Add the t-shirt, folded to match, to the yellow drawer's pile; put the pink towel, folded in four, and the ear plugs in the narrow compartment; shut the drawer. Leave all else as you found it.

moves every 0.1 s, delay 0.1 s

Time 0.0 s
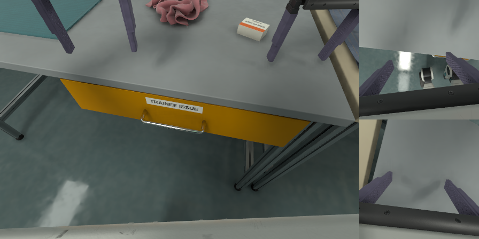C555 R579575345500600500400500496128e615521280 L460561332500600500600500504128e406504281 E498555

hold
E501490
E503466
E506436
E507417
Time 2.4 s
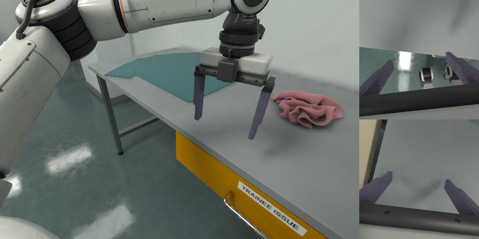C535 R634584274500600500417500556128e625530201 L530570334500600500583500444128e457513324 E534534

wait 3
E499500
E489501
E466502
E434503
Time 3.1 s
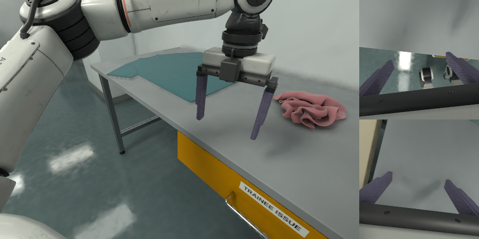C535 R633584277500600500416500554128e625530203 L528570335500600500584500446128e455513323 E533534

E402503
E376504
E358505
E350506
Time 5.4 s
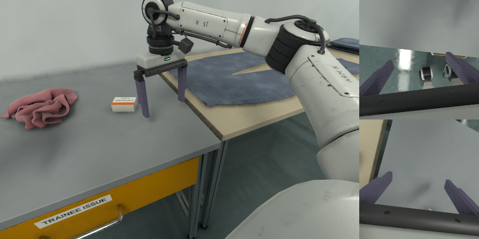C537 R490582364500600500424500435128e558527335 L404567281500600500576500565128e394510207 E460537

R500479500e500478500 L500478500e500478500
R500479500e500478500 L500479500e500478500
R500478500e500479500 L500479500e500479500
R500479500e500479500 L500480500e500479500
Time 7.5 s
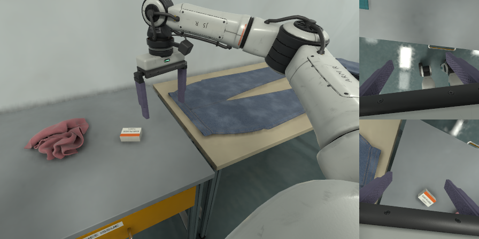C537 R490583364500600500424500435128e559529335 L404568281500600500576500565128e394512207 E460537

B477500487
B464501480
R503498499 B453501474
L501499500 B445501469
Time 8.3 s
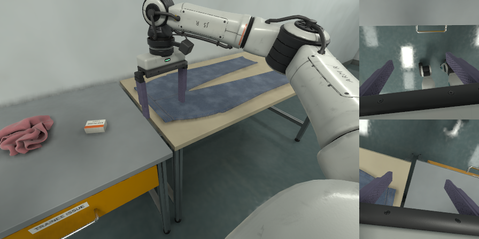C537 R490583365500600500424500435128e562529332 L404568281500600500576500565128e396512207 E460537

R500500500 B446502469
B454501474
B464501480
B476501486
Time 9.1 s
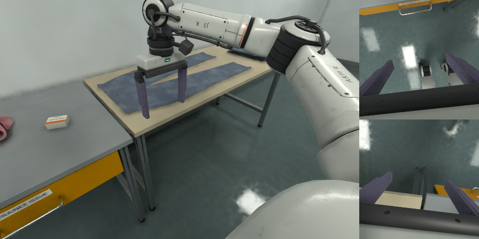C537 R490583365500600500424500435128e558529335 L404568281500600500576500565128e394512207 E460537

hold
hold
hold
hold
E512501
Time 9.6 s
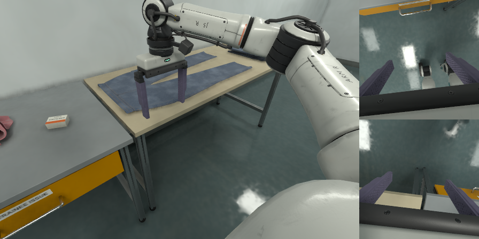C537 R490583365500600500424500435128e558529335 L404568281500600500576500565128e394512207 E460537

E538505
E572509
E602513
E621515
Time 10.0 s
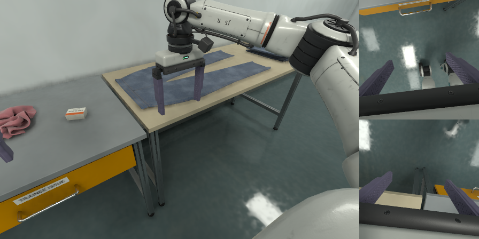C539 R517582364500600500413500451128e578528323 L417568298500600500587500549128e393511228 E471539

E623515
E608514
E578510
hold
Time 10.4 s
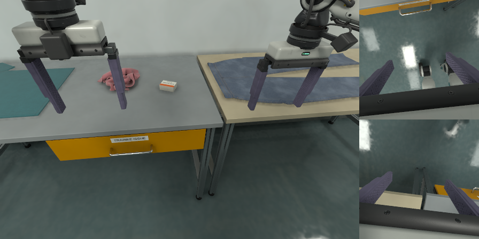C542 R583581340500600500400500499128e617526274 L463566331500600500600500501128e408510281 E500542

hold
hold
hold
hold
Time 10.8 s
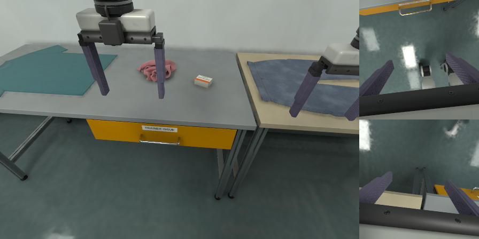C543 R595580331500600500400500510128e621526262 L475566335500600500600500491128e415509291 E506543

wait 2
L500501500
L500502501501501500500
L500506502501503501500
L499510503502505502492
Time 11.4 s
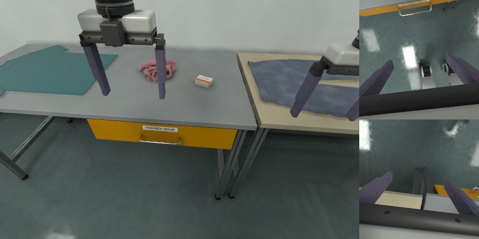C543 R595580331500600500400500510128e621526262 L475567335499600501599501489128e415510291 E506543

L499515505504507503500
L500520507505510504486
L500523508506512505500
L500526509506513505479
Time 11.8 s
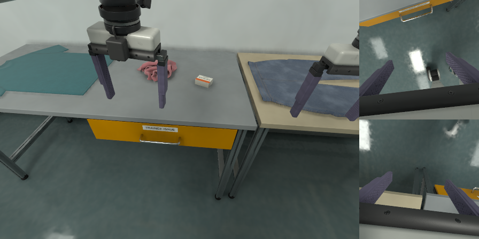C543 R595580331500600500400500510128e621526262 L474575338494599508596508475128e415513293 E506543

L500526509506513505500
L500526509507513505483e501504502
L500526509507513505500
L500526510507513505494
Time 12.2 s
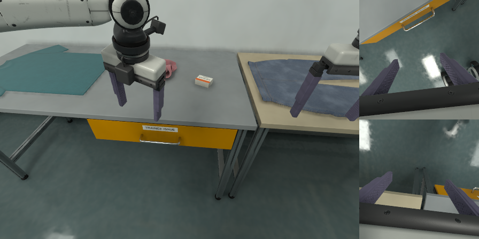C543 R595580331500600500400500510128e621526262 L474587342489597520589519457101e415516294 E506543

L500527510506513505500
L501527509506513505494
L501526510507513505500
L500526509507513505494
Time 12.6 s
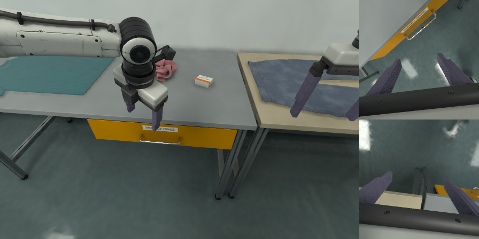C543 R595580331500600500400500510128e621526262 L474599346486594531576530443089e416520296 E506543

L500526509507513505500
L501526510507513505493
L501526510506513505500e503508503
L501525510506513505494
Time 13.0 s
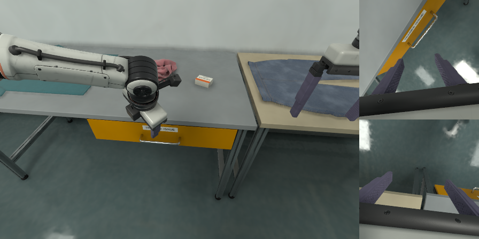C543 R595580331500600500400500510128e621526262 L475610351486589543561542433076e417525298 E506543

L501525509507514505500
L501526508507514505493
L502525509507513505500
L502525509507513505494
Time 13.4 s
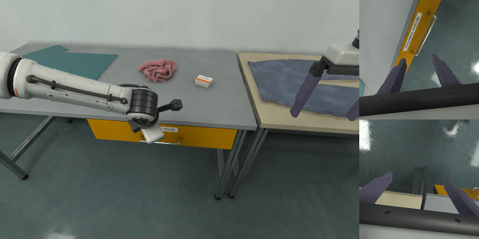C543 R595580331500600500400500510128e621526262 L475622355489583554542553427063e419531299 E506543

L502526509506513505500
L502526509506513505494
L502525509507513505500
Re500500500 L502525508507513505493e497525500
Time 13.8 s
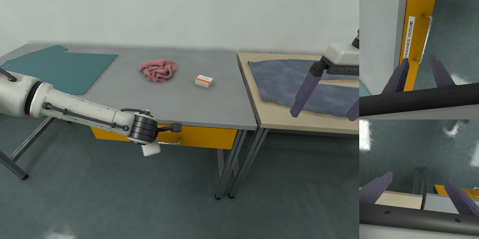C543 R595580331500600500400500510128e621526262 L476633359495577564523563426051e420538300 E506543

L502525508507513505500e495531498
L502525509506513505494e493531496
L502523508506513504500e493528495
L502520507506511504500e493526494
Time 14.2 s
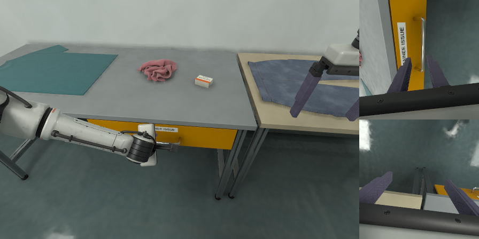C543 R595581331500600500400500510128e621526262 L477644362502570571503571430038e418551299 E506543

L501516505504508503500e497518496
L501512503503506502500
L501506501502504501500
L500503501
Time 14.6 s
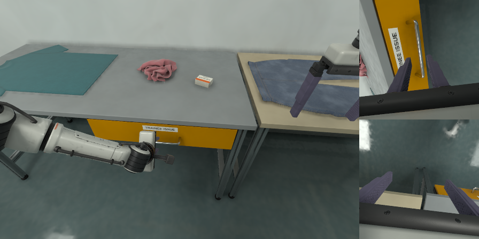C543 R595580331500600500400500510128e621526262 L478649364507567574494574433038e417557298 E506543

hold
hold
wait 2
L500501501
L500502502
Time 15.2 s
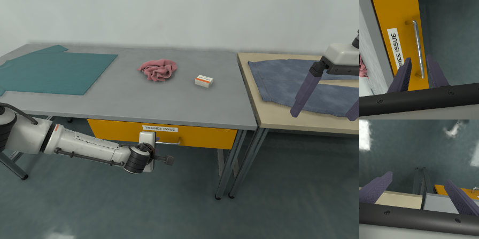C543 R595580331500600500400500510128e621526262 L478650364507567574494574433038e417557298 E506543

L501504504500500500497
L501507507
L501509510
L501511512
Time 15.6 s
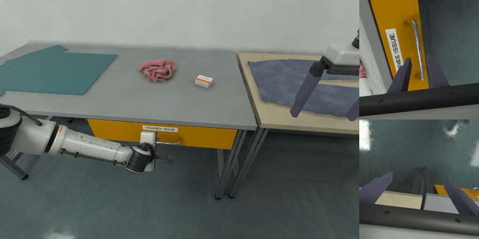C543 R595580331500600500400500510128e621526262 L478653367507567574494574433035e419559298 E506543

L501512513500501500497
L502513513
L502513514
L502512512
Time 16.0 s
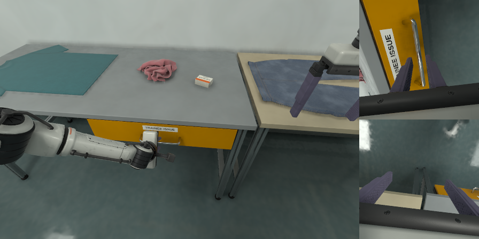C543 R595580331500600500400500510128e621526262 L479658373508567574493574433032e424563298 E506543

L501509511
L501507507
L500504505
L500502503
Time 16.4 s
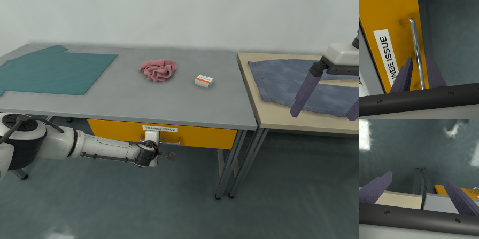C543 R595580331500600500400500510128e621526262 L479662377507567574493574433032e426566298 E506543

hold
L501501500
hold
hold
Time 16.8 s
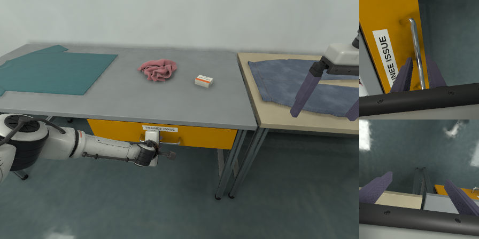C543 R595580331500600500400500510128e621526262 L479662377508567574493574433032e427566298 E506543

hold
L500500500500500500469
hold
hold
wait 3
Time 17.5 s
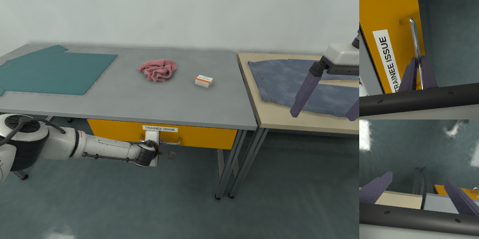C543 R595580331500600500400500510128e621526262 L479662377508567574494574433012e427566298 E506543

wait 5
L499500499
L499500498
L499500496
L499500492
L499500489e496497500
L498500486e495497500
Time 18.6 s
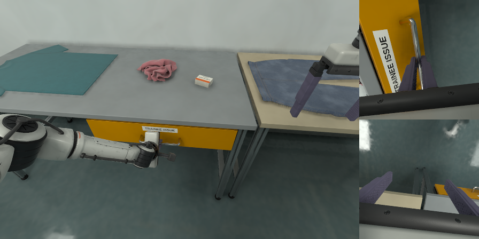C543 R595581331500600500400500510128e621526262 L479662375508567574494574433012e426566297 E506543

L498500483e493498499
L497500480
L497500478
L497500476
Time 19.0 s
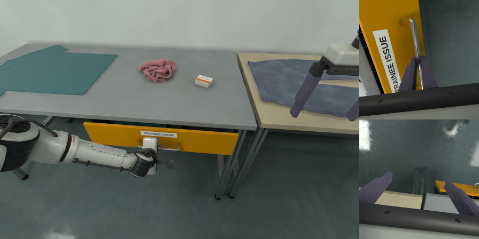C543 R595581331500600500400500510128e621526262 L478662366508567574494575434012e422566296 E506543

L497500474
L497500473
L497500473e493499498
L497500473
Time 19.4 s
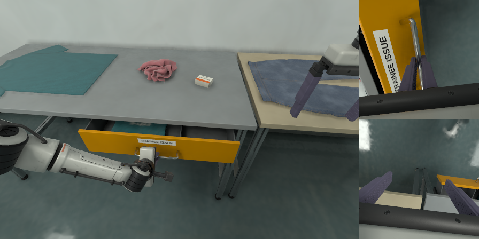C543 R595581331500600500400500510128e621526262 L477662355508566574494575434012e417566295 E506543

L497500473e490506494
L497500473e487511491
L497500473
L497500473
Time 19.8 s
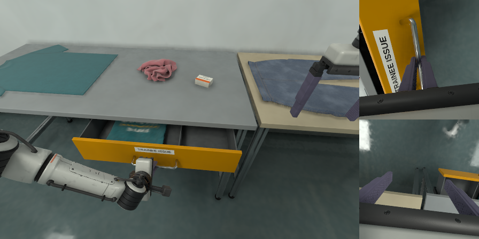C543 R595580331500600500400500510128e621526262 L476662343508566574494575434012e412569291 E506543

L497501473
L497501472499500501500
L497501472
L497501472
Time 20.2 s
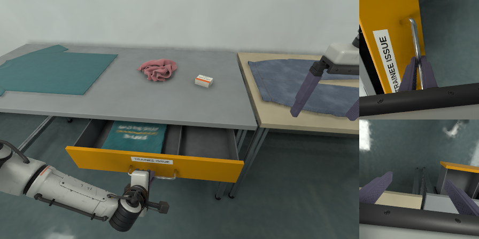C543 R595580331500600500400500510128e621526262 L475662332508566574494575434012e409572289 E506543

L497501472e499504497
L497501472
L497501473e496510492
L497501474e492514488
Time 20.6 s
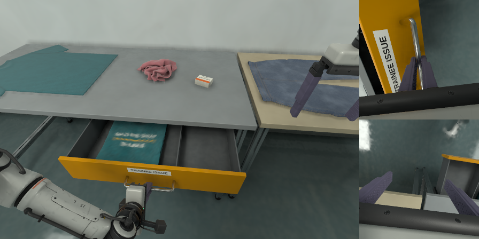C543 R595581331500600500400500510128e621526262 L474662320508566574494575434012e408576286 E506543

L497501476e494512489
L498501479
L498501482
L498501486
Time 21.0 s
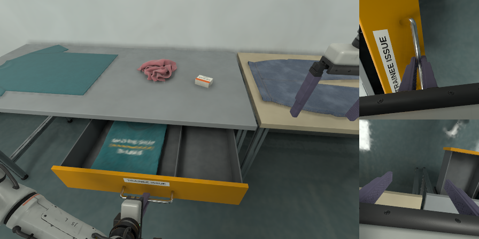C543 R595581331500600500400500510128e621526262 L473662311508566574494575434012e406580282 E506543

L499501489
L499501492
L499501494
hold
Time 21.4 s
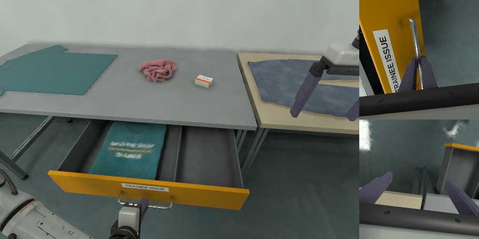C543 R595581331500600500400500510128e621526262 L472662308508566574494575434012e406581281 E506543

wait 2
L500501498
L499501497
L499501495
L499501493
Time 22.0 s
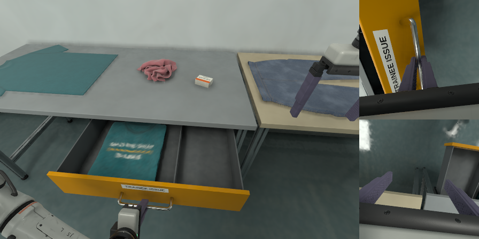C543 R595581331500600500400500510128e621526262 L472662307507566574494575434012e406581281 E506543

L499501490
L499501487
L498501486e497509491
L498501485e496510489
